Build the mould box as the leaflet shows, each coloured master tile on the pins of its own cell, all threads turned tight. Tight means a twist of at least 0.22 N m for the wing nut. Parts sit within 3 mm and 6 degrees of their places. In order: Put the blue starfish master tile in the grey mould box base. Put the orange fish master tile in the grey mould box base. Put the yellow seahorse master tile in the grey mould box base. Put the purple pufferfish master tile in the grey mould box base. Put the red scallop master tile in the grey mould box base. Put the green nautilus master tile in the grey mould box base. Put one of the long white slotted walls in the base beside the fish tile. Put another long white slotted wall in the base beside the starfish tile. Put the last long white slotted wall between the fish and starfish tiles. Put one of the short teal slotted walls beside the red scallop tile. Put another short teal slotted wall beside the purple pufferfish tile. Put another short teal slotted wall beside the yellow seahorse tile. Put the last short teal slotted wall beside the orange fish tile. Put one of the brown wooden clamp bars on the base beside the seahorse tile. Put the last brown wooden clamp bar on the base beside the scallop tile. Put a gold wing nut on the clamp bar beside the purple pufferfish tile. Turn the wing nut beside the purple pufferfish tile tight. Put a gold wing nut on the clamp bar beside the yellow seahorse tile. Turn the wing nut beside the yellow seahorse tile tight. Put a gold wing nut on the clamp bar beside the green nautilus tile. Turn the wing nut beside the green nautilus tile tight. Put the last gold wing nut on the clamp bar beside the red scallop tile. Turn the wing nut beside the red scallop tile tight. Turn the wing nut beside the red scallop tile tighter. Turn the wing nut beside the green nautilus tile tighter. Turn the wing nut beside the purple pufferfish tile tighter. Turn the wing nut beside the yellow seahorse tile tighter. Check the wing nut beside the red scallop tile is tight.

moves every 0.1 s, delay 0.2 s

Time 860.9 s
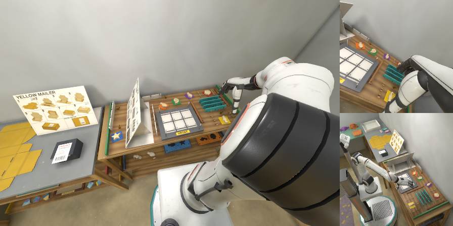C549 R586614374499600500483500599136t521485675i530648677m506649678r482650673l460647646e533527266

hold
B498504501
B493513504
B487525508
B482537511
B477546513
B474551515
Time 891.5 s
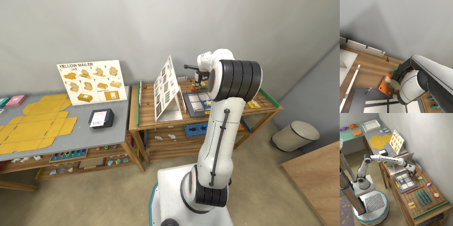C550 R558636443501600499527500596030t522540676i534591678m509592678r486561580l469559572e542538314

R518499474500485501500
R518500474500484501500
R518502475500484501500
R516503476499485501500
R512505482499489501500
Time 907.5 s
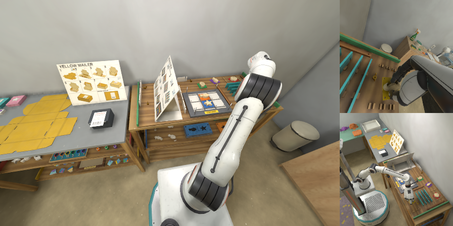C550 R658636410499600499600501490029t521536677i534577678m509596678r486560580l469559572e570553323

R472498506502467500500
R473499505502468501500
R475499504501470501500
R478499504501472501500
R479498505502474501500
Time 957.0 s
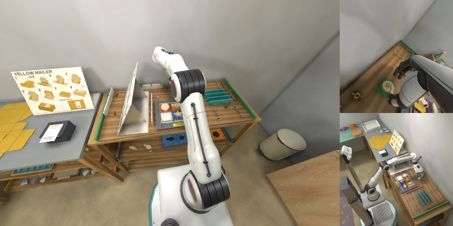C550 R518638442500600499597500524064t521524677i534609678m509609678r486557594l469555585e518555332

hold
hold
hold
R501506501
R501513503
R501519503500501501500
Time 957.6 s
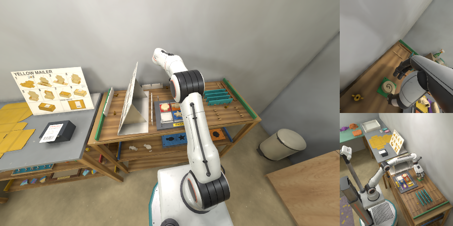C550 R519639443501600500597499523064t521524677i534609678m509609678r486557594l469555585e517556333

R501519501
R501515499
R501511498
R500505499
hold
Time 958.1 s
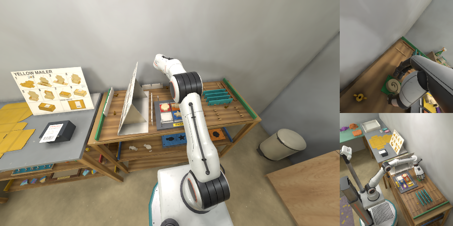C550 R519649444500600499598500522064t521524677i534609678m509609678r486557594l469555585e517559335

hold
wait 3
R502499500
hold
R501499499
hold
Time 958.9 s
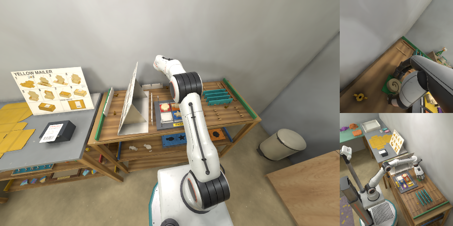C550 R519650444500600500598500522064t521524677i534609678m509609678r486557594l469555585e517560336

hold
Rt500503500i500497500m500497500
Rt500505500i500495500m500495500
Ri500495500m500495500
Rt500504500i500495500m500495500
Rt500504500i500495500m500495500
Rt500504500i500495500m500495500
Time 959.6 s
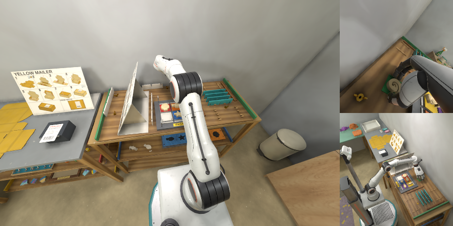C550 R519649444500600500598500522055t522528677i534604678m509605678r486557594l469555585e517559336

Rt500504500i500495500m500495500
Rt500504500i500496500m500495500
Rt500504500i500495500m500495500
Rt499499500i500496500m500501500
Ri500495500m500501500
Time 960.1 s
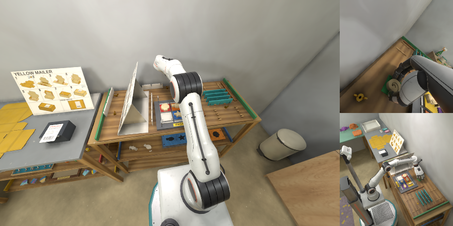C550 R519649444500600500598500522042t522533677i534596678m509597678r486557594l469555585e517559336

Rt500506499i500499500m500497499r500500499l501500499
Rt501514498i499497499m500493498r500500496l501501497
Rl501501496
Rt501513497i499495498m500493498r500500496l501501496
Rt501513497i499494498r500500496l501501496
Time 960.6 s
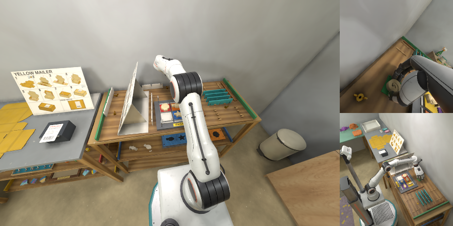C550 R519649444500600500598500522039t521534677i534593678m509596678r486557593l470556584e517559336

Rr500500496
Rr500501496l500500497
Rr500501496l500500497
R501498499
R501491499r499501496l500501497
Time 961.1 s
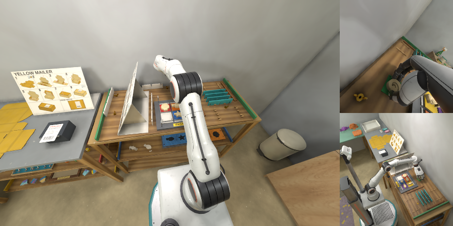C550 R519650444500600500598500522038t522535677i534593678m509596678r486557586l470557578e517560336

R501482499
R500471497500501500500t501514497m500492498r499501497l500501498
R498465492500504500500t501515497r500502498l500501498
R494464480500513500500t501517496i499493498m499491497
R491469467500522500500t501519495i499492498m499490496r500502499
